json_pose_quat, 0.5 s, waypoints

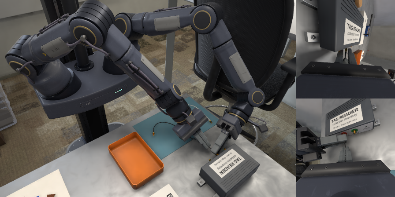R 574 183 41, 62 31 -72, 0 -92 -39, 1. L 612 189 43, 17 -84 -52, 0 -53 85, 14. Base. Camera 835 -236 662, -62 42 -66, 58 82 -2
{"right": {"position": [0.574, 0.183, 0.041], "rotation": [0.189, -0.926, 0.068, -0.320], "gripper": 0.001}, "left": {"position": [0.612, 0.189, 0.043], "rotation": [0.483, 0.871, 0.041, 0.076], "gripper": 0.014}, "base": [0.000, 0.000, 0.000]}

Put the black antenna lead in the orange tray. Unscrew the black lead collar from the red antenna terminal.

{"right": {"position": [0.574, 0.183, 0.040], "rotation": [0.189, -0.926, 0.068, -0.318], "gripper": 0.000}, "left": {"position": [0.611, 0.184, 0.043], "rotation": [0.169, 0.982, 0.013, 0.082]}, "base": [0.000, 0.000, -0.001]}
